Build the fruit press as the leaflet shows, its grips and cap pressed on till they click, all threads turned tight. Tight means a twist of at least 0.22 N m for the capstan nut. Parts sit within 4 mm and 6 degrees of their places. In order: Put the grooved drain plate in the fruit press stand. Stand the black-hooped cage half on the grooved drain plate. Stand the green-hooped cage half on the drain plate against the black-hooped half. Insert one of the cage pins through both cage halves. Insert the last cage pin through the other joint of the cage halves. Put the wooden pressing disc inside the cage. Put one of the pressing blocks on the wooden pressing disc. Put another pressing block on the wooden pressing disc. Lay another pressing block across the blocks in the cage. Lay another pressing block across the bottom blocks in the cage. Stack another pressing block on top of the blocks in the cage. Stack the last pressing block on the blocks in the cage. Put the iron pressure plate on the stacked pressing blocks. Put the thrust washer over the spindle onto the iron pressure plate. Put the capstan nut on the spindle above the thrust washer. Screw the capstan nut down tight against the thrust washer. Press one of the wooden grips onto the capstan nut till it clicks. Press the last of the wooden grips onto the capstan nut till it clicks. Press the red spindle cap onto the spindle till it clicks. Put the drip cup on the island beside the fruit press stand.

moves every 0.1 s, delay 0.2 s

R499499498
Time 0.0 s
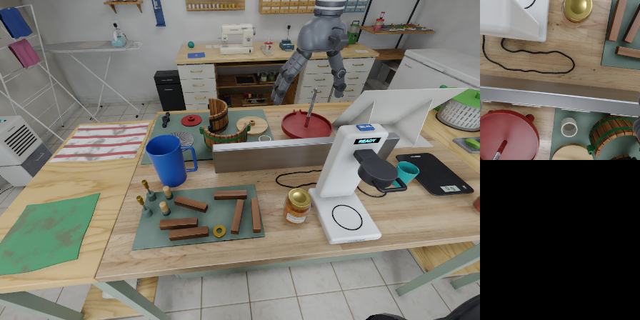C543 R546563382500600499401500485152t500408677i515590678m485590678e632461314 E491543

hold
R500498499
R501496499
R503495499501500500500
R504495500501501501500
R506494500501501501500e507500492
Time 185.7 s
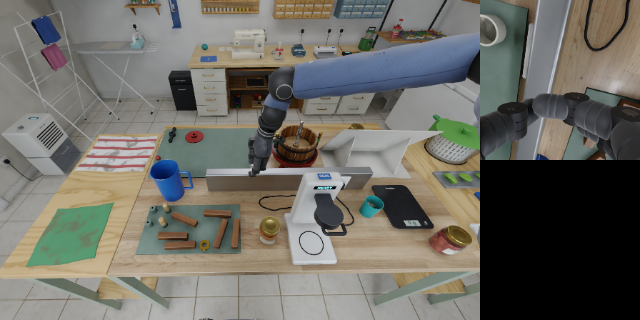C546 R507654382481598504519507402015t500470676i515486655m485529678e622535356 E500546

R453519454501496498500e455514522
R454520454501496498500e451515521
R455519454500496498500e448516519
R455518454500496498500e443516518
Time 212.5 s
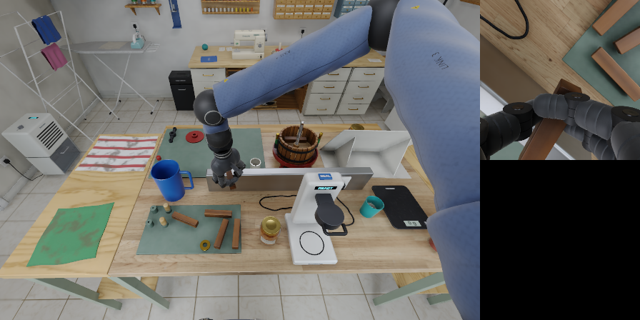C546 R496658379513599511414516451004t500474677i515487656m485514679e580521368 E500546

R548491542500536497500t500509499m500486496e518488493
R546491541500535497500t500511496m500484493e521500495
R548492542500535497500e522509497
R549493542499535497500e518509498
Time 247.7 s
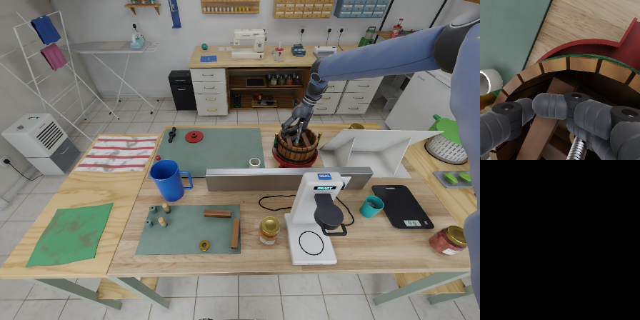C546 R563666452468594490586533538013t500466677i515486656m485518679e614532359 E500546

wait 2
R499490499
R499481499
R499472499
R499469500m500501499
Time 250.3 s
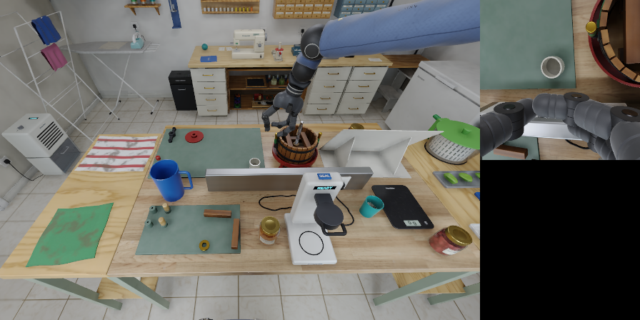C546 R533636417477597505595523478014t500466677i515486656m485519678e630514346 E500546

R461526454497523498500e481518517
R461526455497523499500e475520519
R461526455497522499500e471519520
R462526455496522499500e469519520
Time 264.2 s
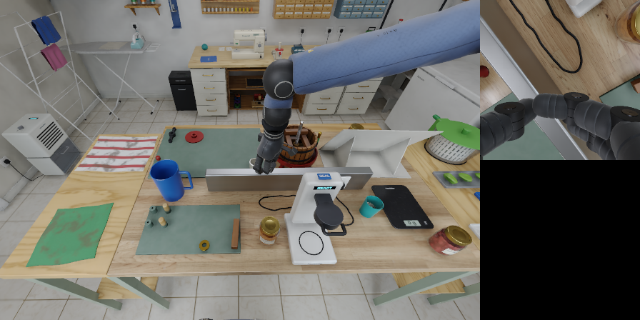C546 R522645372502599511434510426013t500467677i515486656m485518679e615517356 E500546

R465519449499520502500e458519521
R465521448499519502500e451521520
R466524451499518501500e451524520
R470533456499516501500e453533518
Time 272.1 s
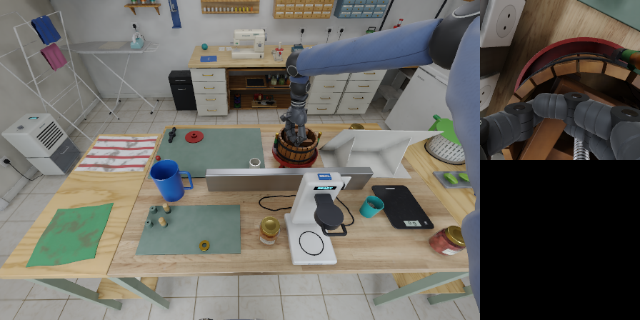C546 R564661435507599488462514592002t500476676i515486656m485514678e611530360 E500546

Rt500490500m500507500
Rt500484500m500511500
Rt500481499m500514500
Rt500492500m500506501
Rt500500501m500497500
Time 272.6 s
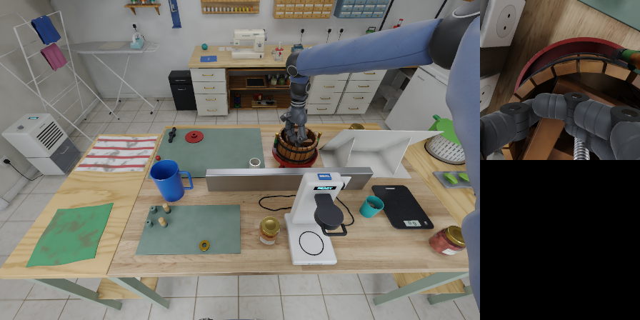C546 R564661435507599488462514592018t500464676i515486656m485523678e611530360 E500546

Rt500511501m500493500
hold
Rt500507500
hold
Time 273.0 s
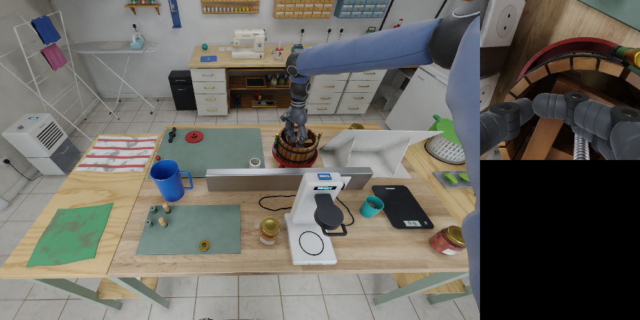C546 R564661435507599488462514592014t500467676i515486656m485520678e611530360 E500546

hold
R498487499e495494501
R498476499e496487499
R497470499
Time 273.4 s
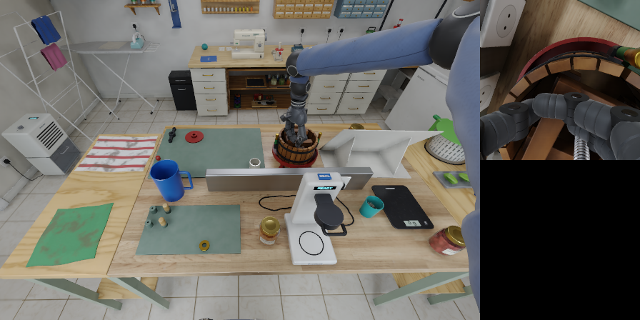C546 R564660435507599488462514592009t500471676i515486656m485519678e611529360 E500546

R497474498
R498483498
R499493499
hold
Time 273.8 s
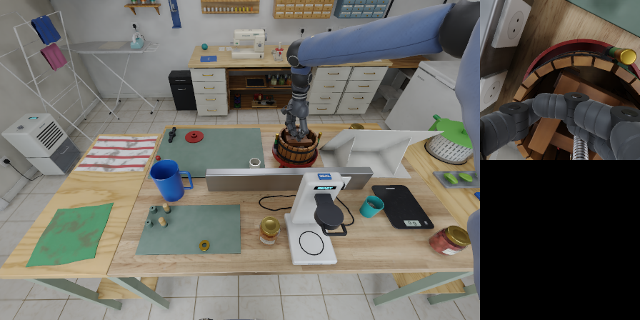C546 R564649435507599489462513592008t500471676i515486656m485519678e611522359 E500546

hold
R487498503500501501500
R476497507499502502500
R470497510499502502500
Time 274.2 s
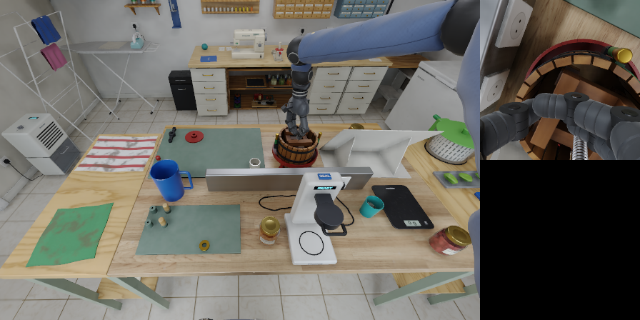C546 R562649436506599488463513592008t500471676i515486656m485519678e610523359 E500546

R470498511499502502500e474507511
R470498511499502503500e473507511
R471498510500502503500
R474497509500502502500
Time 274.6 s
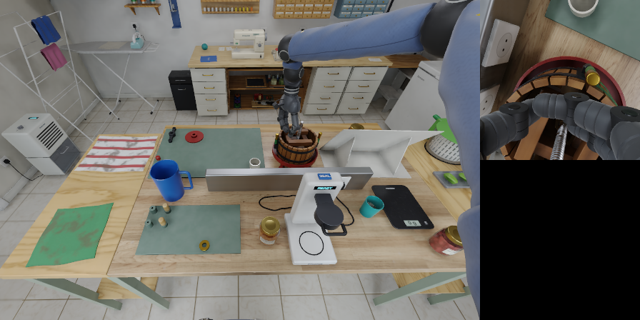C546 R551649440503599486465514593008t500471676i515486656m485519678e600525363 E500546

R478497508500502502500
R486498504
hold
R499498498
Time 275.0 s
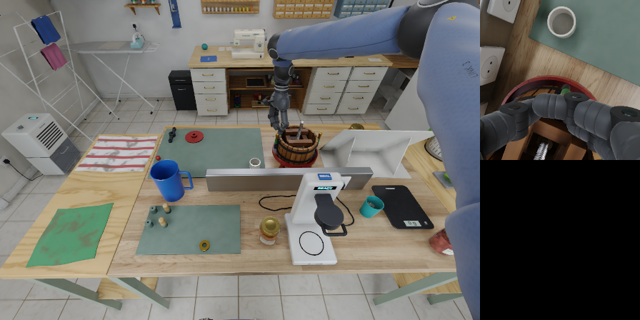C546 R541648445499599485467514593008t500471676i515486656m485519678e593527366 E500546

hold
hold
hold
R499507499
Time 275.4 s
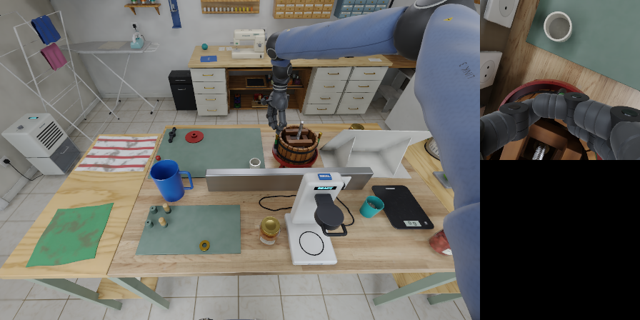C546 R541648445499599486467513593008t500471676i515486656m485519678e593527366 E500546

R499516499
R499521499
R499519500
R500513501
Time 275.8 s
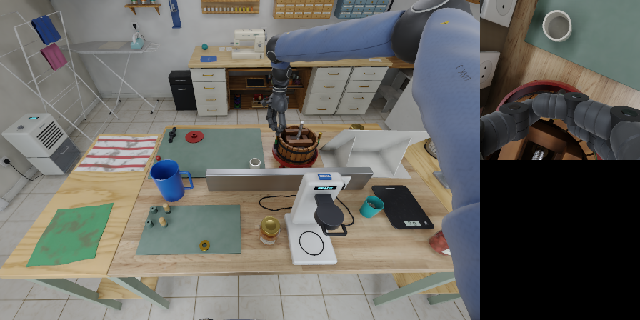C546 R541653445499599485467514593008t500471676i515486656m485519678e593531367 E500546

R500506501
R500500502
R500498503
R500498504
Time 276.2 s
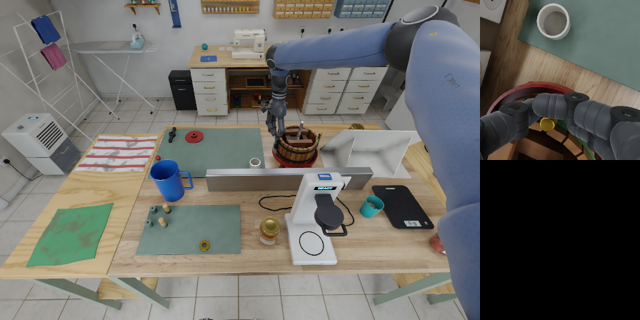C546 R541658446499599485467514593008t500471676i515486656m485519678e592534367 E500546

R499499503
R499499502
Re492501502
R500498499
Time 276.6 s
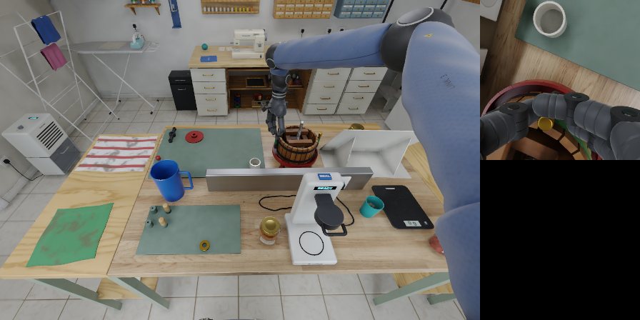C546 R542658448499599485467513593009t500471676i515486656m485519678e590535368 E500546

R499496498
R499488496
R499476495
R499462496
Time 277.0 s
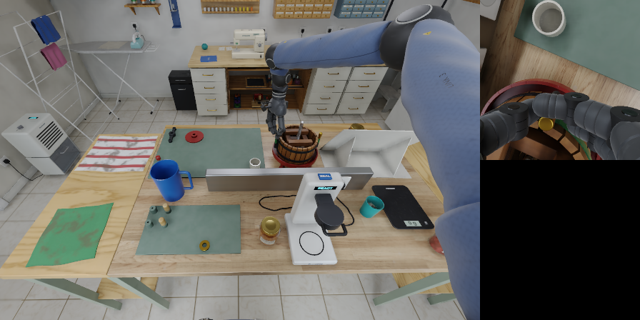C546 R542658448499599485467513593009t500471676i515486656m485519678e591533367 E500546

R500453497
R504447498501500500500e498465493
R511451497502500499500e502460489
R526467496506501499500e523471485
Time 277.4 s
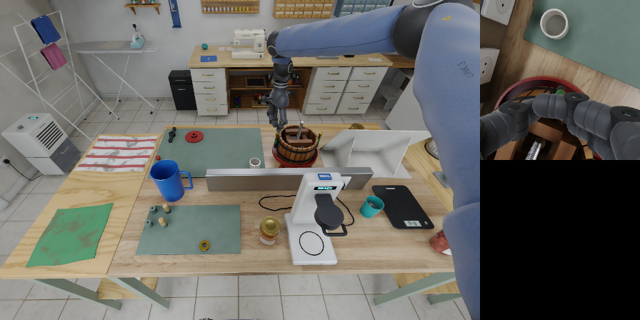C546 R542639447499599487467512594009t500471676i515486656m485519678e593521364 E500546

R538486496509501500500e542487482
R539495496508500500500e543498483
R527498497506500500500e531506489
R511499499e516510496
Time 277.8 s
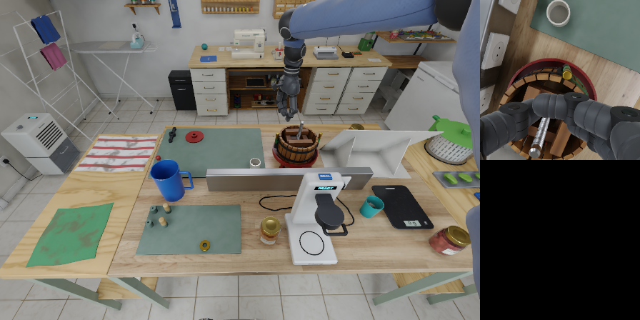C546 R555630446500600496468504595009t500471676i515486656m485519678e609511357 E500546

R501499499e503507501
hold
hold
hold
